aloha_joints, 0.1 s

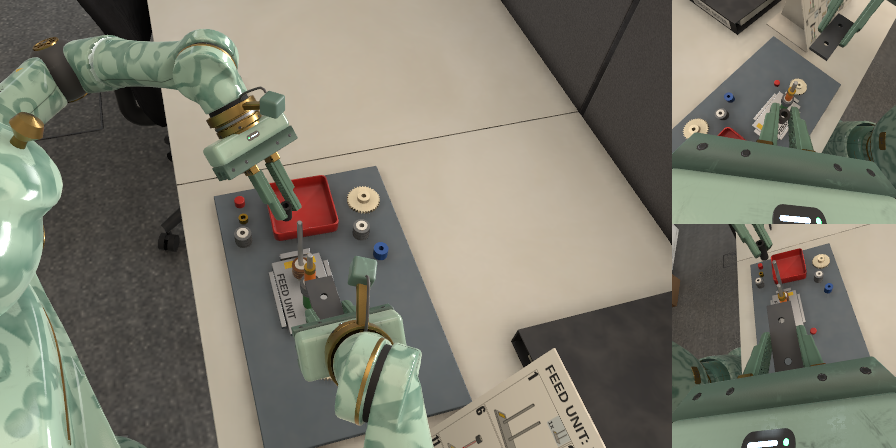R joints 77 50 -42 133 -119 89 -24, 473 -97 197, 23 67 -71, 95 -33 0, 35. L joints 89 47 -57 116 -104 81 -41, 517 73 195, 9 -71 -70, -99 -12 -1, 14. Torso joints 151. Camera 264 -371 866, 36 46 -81, 82 -57 3
[1.558, 0.812, -1.000, 2.030, -1.816, 1.414, -0.720, 0.13, 1.337, 0.873, -0.725, 2.317, -2.071, 1.556, -0.410, 0.32, 0.151]

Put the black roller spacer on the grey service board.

[1.455, 0.921, -0.984, 2.120, -1.798, 1.353, -0.750, 0.00, 1.337, 0.873, -0.725, 2.317, -2.071, 1.556, -0.410, 0.00, 0.151]
